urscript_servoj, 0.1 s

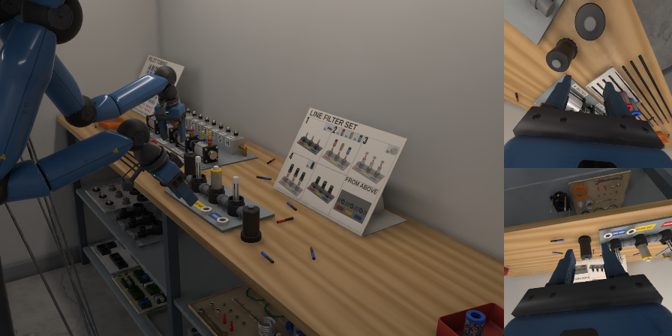R joints 2 -33 139 1 -71 -1, 354 -219 166, 57 0 -82, 0 100 0, 49. L joints 8 23 84 -4 -99 26, 597 305 144, 14 9 -99, -58 82 -1, 60. Torso joints 818. Base. Camera -237 -1327 711, 55 76 -35, 81 -58 0
servoj([0.0268, -0.5839, 2.4315, 0.0154, -1.2396, -0.0260]) # right
rq_move(121) # right
servoj([0.1421, 0.4069, 1.4728, -0.0699, -1.7284, 0.4586]) # left
rq_move(91) # left
set_torso([0.818])
set_base([0.000, 0.000, 0.0000])

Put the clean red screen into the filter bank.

servoj([0.0256, -0.5834, 2.4311, 0.0139, -1.2400, -0.0246]) # right
servoj([0.2481, 0.4308, 1.3946, -0.0973, -1.6380, 0.4837]) # left
set_base([0.000, 0.000, -0.0002])
